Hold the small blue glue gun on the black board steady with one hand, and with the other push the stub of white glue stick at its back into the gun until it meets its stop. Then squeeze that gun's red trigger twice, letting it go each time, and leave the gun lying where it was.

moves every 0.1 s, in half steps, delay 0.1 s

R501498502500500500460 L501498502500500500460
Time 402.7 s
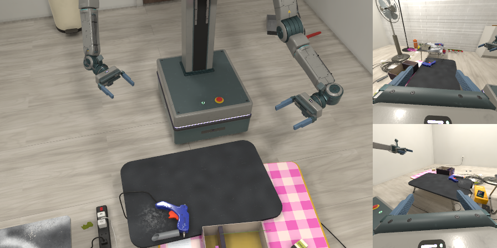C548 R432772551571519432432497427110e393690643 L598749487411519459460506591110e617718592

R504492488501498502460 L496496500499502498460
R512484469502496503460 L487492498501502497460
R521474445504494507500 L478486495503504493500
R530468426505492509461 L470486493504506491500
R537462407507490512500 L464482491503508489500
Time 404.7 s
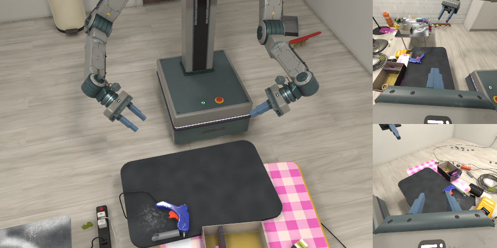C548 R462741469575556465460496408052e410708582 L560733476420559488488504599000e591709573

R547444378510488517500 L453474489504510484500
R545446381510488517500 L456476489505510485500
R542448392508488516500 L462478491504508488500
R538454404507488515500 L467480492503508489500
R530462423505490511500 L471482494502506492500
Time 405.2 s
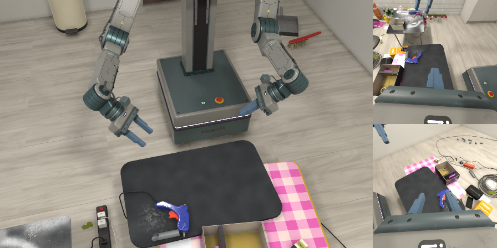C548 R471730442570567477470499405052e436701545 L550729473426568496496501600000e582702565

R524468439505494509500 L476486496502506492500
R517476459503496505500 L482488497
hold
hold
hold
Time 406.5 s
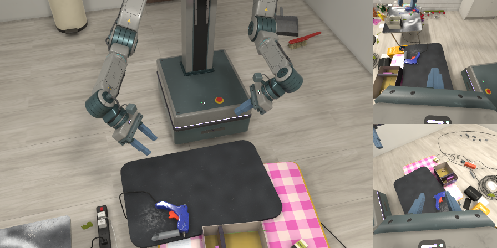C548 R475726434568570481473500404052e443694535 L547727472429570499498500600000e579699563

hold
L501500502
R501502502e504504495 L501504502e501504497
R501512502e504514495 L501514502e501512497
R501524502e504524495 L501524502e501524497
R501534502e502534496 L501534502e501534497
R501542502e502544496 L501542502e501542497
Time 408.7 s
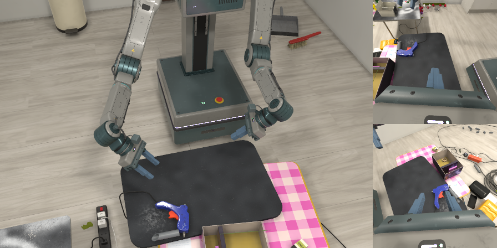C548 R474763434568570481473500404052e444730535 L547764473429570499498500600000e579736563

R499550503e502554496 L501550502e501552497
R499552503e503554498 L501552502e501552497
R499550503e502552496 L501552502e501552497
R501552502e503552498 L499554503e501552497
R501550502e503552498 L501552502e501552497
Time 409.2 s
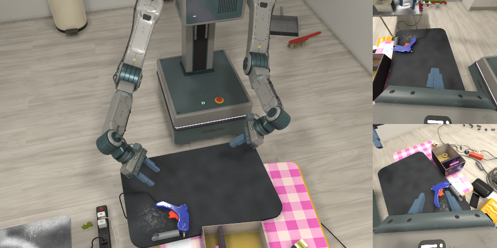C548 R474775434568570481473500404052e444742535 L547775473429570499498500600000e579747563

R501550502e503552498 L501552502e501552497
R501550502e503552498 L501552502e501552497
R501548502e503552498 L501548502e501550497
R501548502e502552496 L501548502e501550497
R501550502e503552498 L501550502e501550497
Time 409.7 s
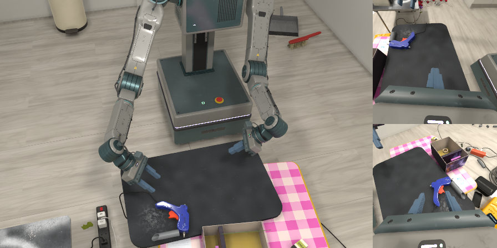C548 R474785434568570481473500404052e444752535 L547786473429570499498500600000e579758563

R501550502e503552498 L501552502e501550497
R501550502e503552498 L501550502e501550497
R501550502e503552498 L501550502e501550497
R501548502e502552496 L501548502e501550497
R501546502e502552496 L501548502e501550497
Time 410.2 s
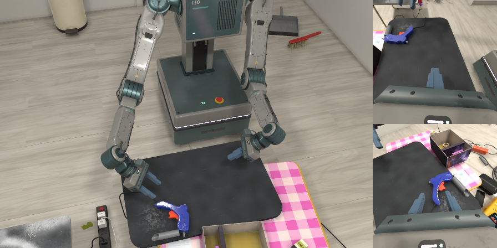C548 R474796434568570481473500404052e444763535 L547797473429570499498500600000e579769563

R501542502e502552496 L501544502e500550496
R501536502e501550497 L498538501e500550496
R500528500e501540497 L498530501e500538496
R500518500e502526496 L498518501e500524496
R501508502 L501508502
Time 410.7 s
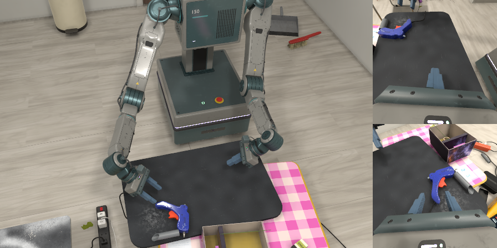C548 R475805434568570481473500404052e443773534 L547806473429570499498500600000e579778563

hold
hold
hold
hold
R505516501
R513534502
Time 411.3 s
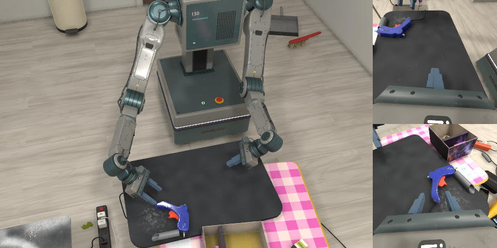C548 R475806434568570481473500404052e444773535 L547806473429570499498500600000e579779563

R521554499501500502500
R525562499
R528560497
R528554497498498501500
R526542496
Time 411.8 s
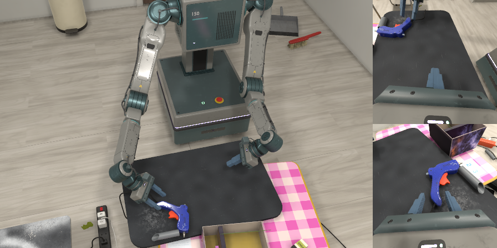C548 R479818433568571481473500404052e449774534 L547806473429570499498500600000e579779563

R522532498
R516520500
hold
hold
hold
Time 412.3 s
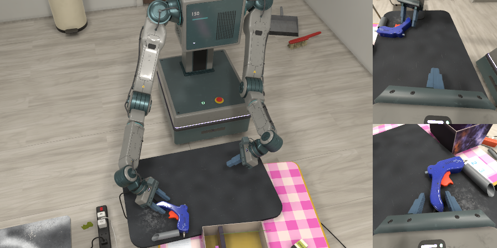C548 R482823433568571481474500404052e451774533 L547806473429570499498500600000e579779563

R500496500501500502460
R500496500501500502460
R501496502500500500460
R501496502
R501496502500500500460
R500496500500500500470
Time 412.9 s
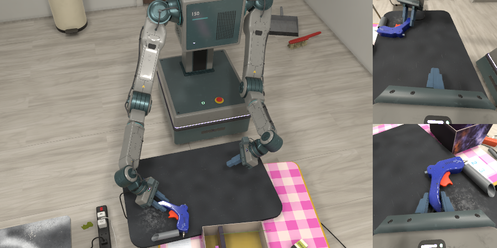C548 R482823433568571482474500403029e451774533 L547806473429570499498500600000e579779563

hold
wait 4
R503492510 L494504501
R509488518 L488510500
R518484529 L482518501
R530480538 L478522502
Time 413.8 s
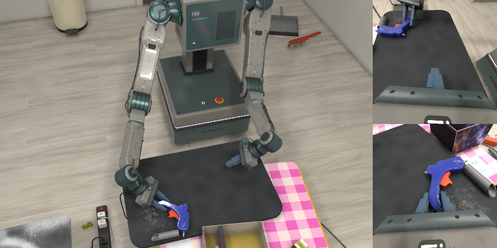C548 R483822434568571482474500404029e451777535 L546808473429570499498500600000e578779563

R553476552499496498500 L475528501499500498500
R575476566499490498500 L472532500
R598480574499484498500 L472534500
R612488577500480500500 L474536499
R614496571500478500500 L478534502
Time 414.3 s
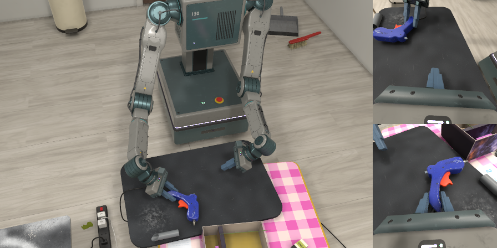C548 R494819444568571484478500402029e452785543 L541814472429571499498500600000e576779564

R608504566500480500500 L482532501500500500500
R594510555499484498500 L487530501
R579514546499488498500 L490526499
R560514536 L494522501
R544512530 L496516500
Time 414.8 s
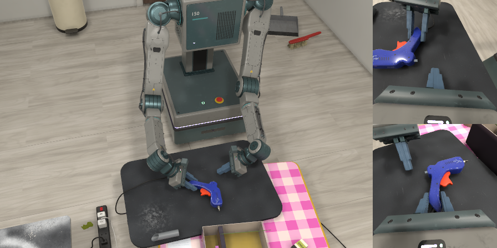C548 R516821457570571494491500400029e465793550 L537821472429571499499500600000e575779563

R526510519 L498510501
hold
R507498503 L501500502
hold
hold
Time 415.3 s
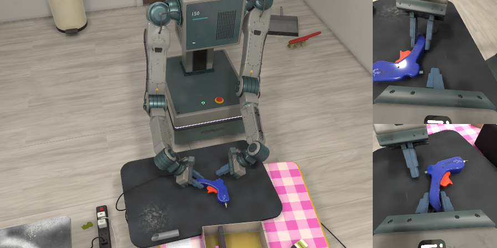C548 R520823460570571494492500400029e467795552 L537823472429571499499500600000e575779563

hold
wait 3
R502496499
hold
hold
R500498500
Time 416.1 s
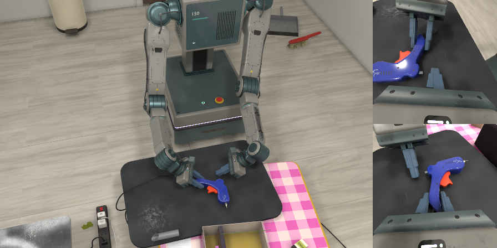C548 R520823460570571494492500400029e467795552 L537823472429571499499500600000e575779563

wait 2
L503500489
R500496500500500500500 L503500477502502499500
L504500467
L504500467
R501498502 L502500473
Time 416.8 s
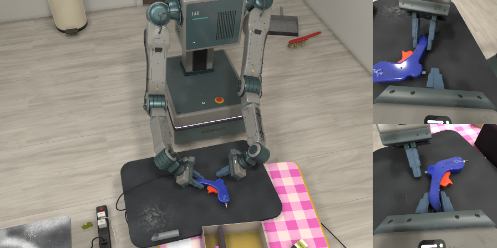C548 R520823460570571494492500400029e467795551 L537823470429571500499499600000e576775560

L503500477
L500500481
L500500481
L500500484
L501500486
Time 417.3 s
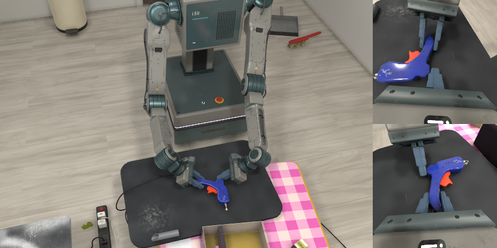C548 R520823460570571493491499400029e467795552 L537823465430571501500499600000e579765553

hold
hold
hold
hold
L501496513
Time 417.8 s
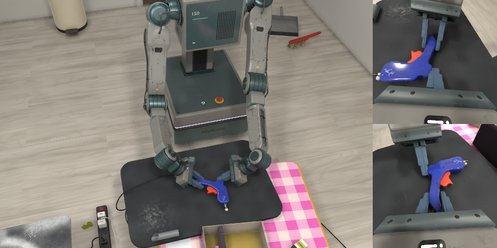C548 R520823459570571493490499400029e467795552 L537823464429571501500499600000e580763551

R499496503 L505490527
R488490496 L513472544
R473484483500500500500 L522450548
R456476473499504498500 L534426540
R440476466499508498500 L542412531
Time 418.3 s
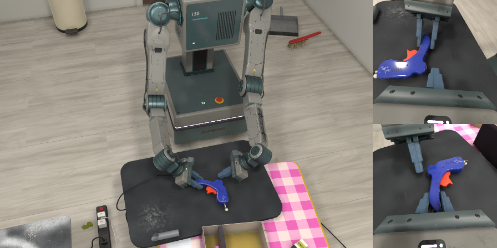C548 R519822459570571495492500400029e466794550 L539820469430571500499499600000e577774559

R418478458500512500500 L546408519
R403482449500516500500 L543412509
R391488440500520500500 L537424503
R385496434500522500500 L528438500
R394504433498520501500 L519460500
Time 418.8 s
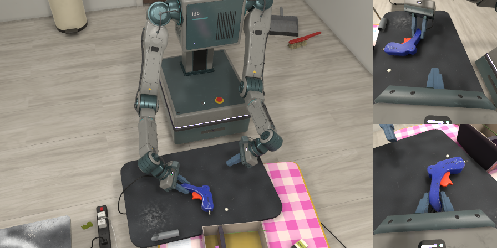C548 R500819448569571488483500402029e454787544 L548802472430571500499500600000e580777561

R408510434498514501500
R434514444
R453514454
R471510468
R482506478
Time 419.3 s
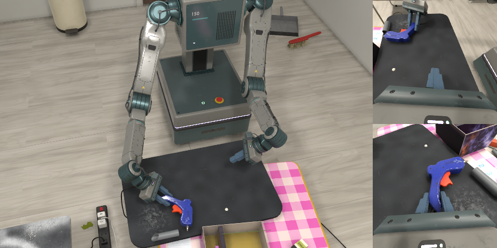C548 R484822436568571483475500403029e451777536 L549798472430571500499499600000e581776561

hold
R497500495
hold
hold
R501496502500502500500
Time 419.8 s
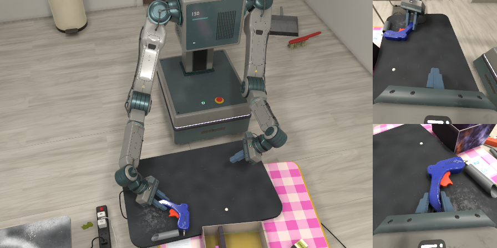C548 R483823434568571483475500403029e451775534 L549798472430571500499499600000e581776561

hold
hold
hold
R500496500500500500540
R500496500500500500540
R501496502498500501540
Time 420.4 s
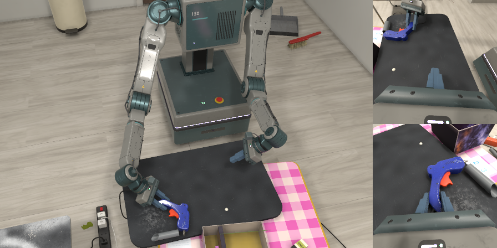C548 R483823434568571482474500403029e451775534 L549798472430571500499499600000e581776561

R501496502498500501540
R501498502500500500527
hold
hold
hold
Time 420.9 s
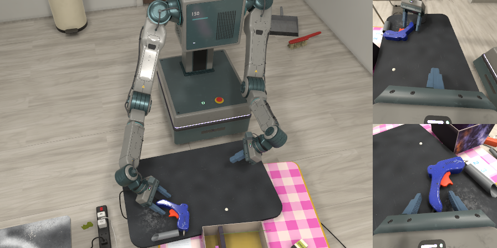C548 R483823434568571482474500403069e451776534 L549798472430571500499499600000e581776561

hold
hold
R501494495500504500500
R506490482500512500500
R514488473500520500500
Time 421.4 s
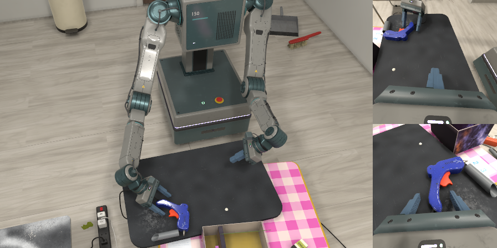C548 R483823434568571481473500404076e451776534 L549798472430571500499499600000e581776561

R525488471498524501500
R531494474498522501500
R535500476500520500500
R529502482500516500500
hold
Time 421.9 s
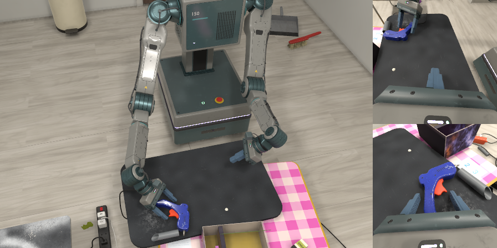C548 R488822427564571471459500409076e455777534 L549798472430571500499499600000e581776561

R510498497
hold
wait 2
R500496500500500500460
R500496500500500500460
R501496502500500500460
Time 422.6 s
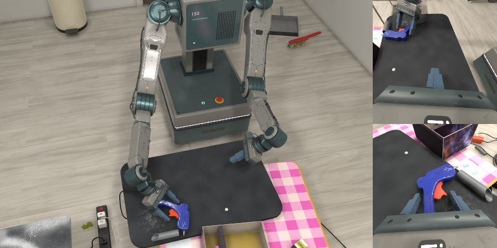C548 R490823427563571470457500410076e456777534 L549798472430571500499499600000e581776561

R499496503
hold
R499496503500500500466
hold
hold
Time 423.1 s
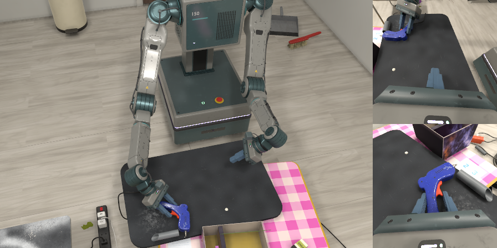C548 R489823427563571470457500410040e456777534 L549798472430571500499499600000e581776561

hold
hold
hold
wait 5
R501494502498500501527
hold
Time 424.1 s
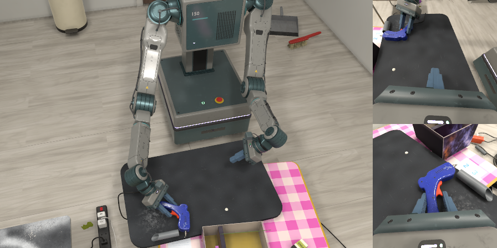C548 R489823427563571470457500410039e456777534 L549798472430571500499499600000e581776561

hold
hold
hold
hold
hold
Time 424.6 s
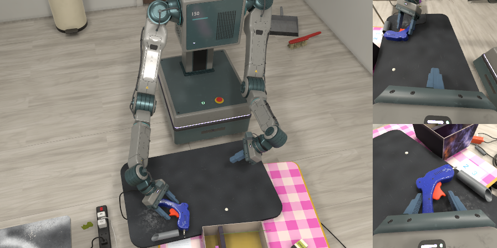C548 R490822427563571469457500410066e456777534 L549798472430571500499499600000e581776561

hold
hold
hold
R500496500500500500461
hold
R500496500
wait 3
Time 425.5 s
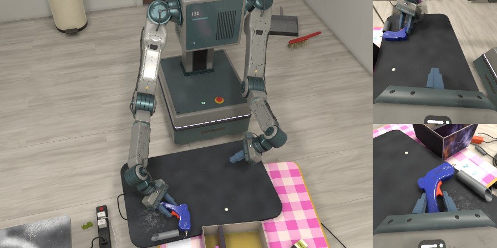C548 R489822427563571470457500410039e456777534 L549798472430571500499499600000e581776561

hold
hold
R501496502500500500540
R501496502500500500540
R501496502500500500540
R501496502500500500540
R501496502500500500523
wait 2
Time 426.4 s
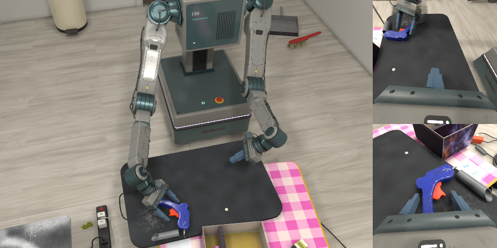C548 R490822427563571470457500410080e456777534 L549798472430571500499499600000e581776561

hold
R497488502
R495472503
R488452507
R485432509
R478418513
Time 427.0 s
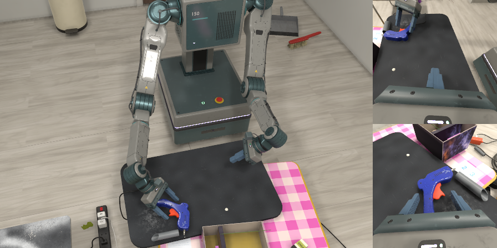C548 R488818427563571470457500410080e455777535 L549798472430571500499499600000e581776561

R473410514
R472414515
R476424515
R481444511
R490466506
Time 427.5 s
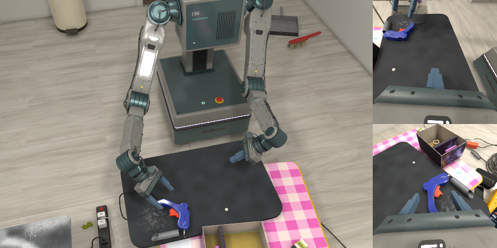C548 R483801430563571470457500410080e448777536 L549798472430571500499499600000e581776561

hold
hold
hold
hold
hold
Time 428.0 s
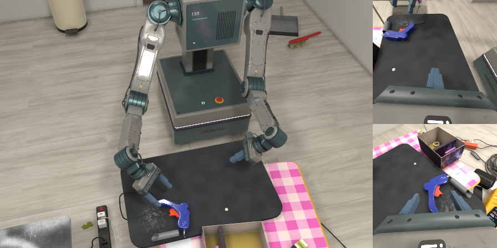C548 R482799430563571470457500410080e447777536 L549798472430571500499499600000e581776561

hold
hold
hold
hold
hold
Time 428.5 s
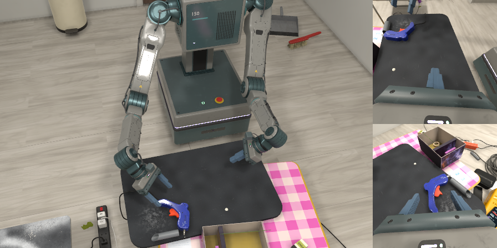C548 R482799430563571470457500410080e447777536 L549798472430571500499499600000e581776561

done
